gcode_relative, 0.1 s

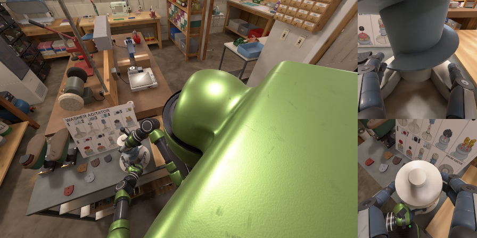R 504 -308 229, 69 -1 -72, -2 -100 0, 84, tips 0 -49 145, 12 52 147, -12 52 146. L 503 -310 40, 68 -67 -29, -72 -69 -10, 126, tips 0 75 146, 12 -74 147, -12 -71 147. Base. Head -66 50. Camera 63 -71 909, 26 -59 -77, -91 -41 0

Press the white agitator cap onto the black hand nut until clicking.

T1 G91 G1 X-0.1 Y0.1 Z-4.5 A0.0 B0.0 C0.0 S68.7
T2 M100 (middle) 0.0 -1.3 0.1
